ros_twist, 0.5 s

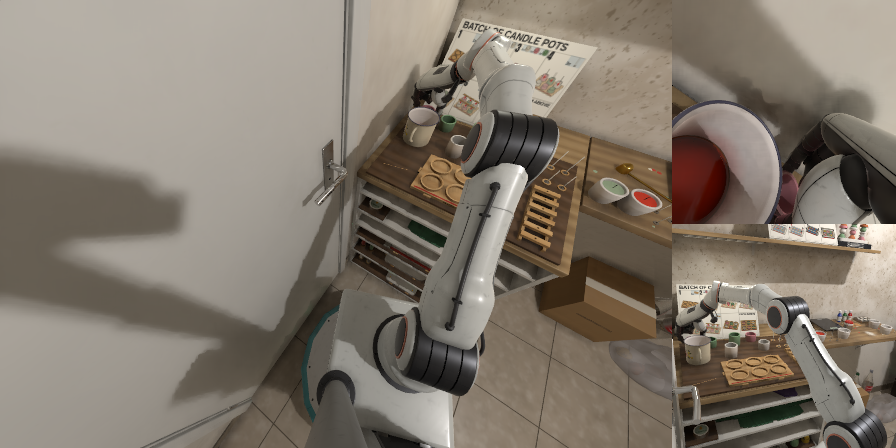R 880 -1 60, 27 -20 -94, 61 79 1, 32, tips 21 30 177, 21 104 178, 9 61 102, -14 57 91, -30 56 82. Camera 9 170 578, 50 11 -86, 21 -98 0

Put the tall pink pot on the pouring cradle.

twist: {linear: {x: 0.002, y: 0.000, z: 0.070}, angular: {x: 0.00, y: 0.00, z: 0.00}}
gripper: {position: 0.017}
thumb: {thumb_x: 0.000, thumb_y: 0.004, thumb_z: 0.000}
index: {index_x: 0.000, index_y: -0.004, index_z: 0.000}
middle: {middle_x: 0.000, middle_y: 0.002, middle_z: -0.014}
ring: {ring_x: 0.000, ring_y: 0.002, ring_z: -0.014}
little: {little_x: -0.001, little_y: 0.004, little_z: -0.011}
